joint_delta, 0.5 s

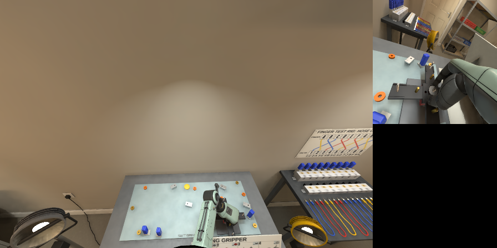R joints 15 3 84 -37 -85 101, 470 -234 102, 13 -4 -99, -35 -94 0, 15, tips 20 32 149, 20 81 150, 8 53 90, -13 48 80. Torso joints 833. Base. Camera 117 6 1068, 80 5 -60, 7 -100 0

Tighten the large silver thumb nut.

R500500500500500500485t501521494i503480494m500500497r500501497 B500500500
